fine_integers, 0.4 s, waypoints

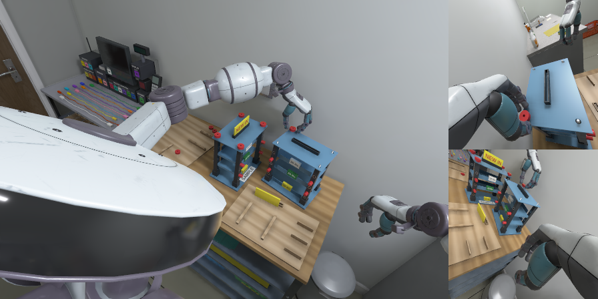R 732 -244 196, 1 0 -100, 67 74 1, 31, tips 22 32 153, 33 84 154, 9 83 154. L 901 193 272, -1 0 -100, -54 84 0, 32, tips 22 -31 153, 34 -83 155, 9 -84 155. Base. Camera 68 -180 890, 54 51 -67, 72 -69 5
73234,-24413,19597,11343,29259,92,3090,2179,3202,15271,3343,8351,15448,928,8314,15416,90109,19320,27230,8887,-30066,-48,3238,2175,-3061,15309,3396,-8262,15499,936,-8417,15498,0,0,0

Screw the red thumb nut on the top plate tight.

73195,-24398,19659,11341,29250,87,3067,2173,3224,15265,3345,8344,15450,930,8307,15420,89989,19289,27265,17270,-26170,44,3468,2174,-2968,15306,3398,-8512,15504,933,-8482,15497,-1,13,3
